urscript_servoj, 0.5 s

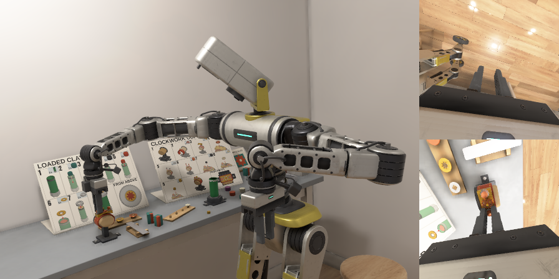R joints 89 56 -96 76 -89 83 19, 508 -380 123, 1 0 -100, -2 100 0, 11. L joints 73 80 -65 124 92 -98 -39, 341 331 193, 0 0 -100, 99 13 0, 25. Torso joints 467. Base. Camera 992 1060 645, -56 -81 -20, -81 58 -8
servoj([1.5541, 0.9842, -1.6799, 1.3343, -1.5528, 1.4430, 0.3270]) # right
rq_move(230) # right
servoj([1.2797, 1.3915, -1.1423, 2.1568, 1.6081, -1.7180, -0.6873]) # left
rq_move(197) # left
set_torso([0.467])
set_base([0.000, 0.000, 0.0000])

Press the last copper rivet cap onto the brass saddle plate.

servoj([1.5484, 0.9828, -1.6807, 1.3318, -1.5544, 1.4365, 0.3261]) # right
rq_move(207) # right
set_base([0.000, 0.000, -0.0001])
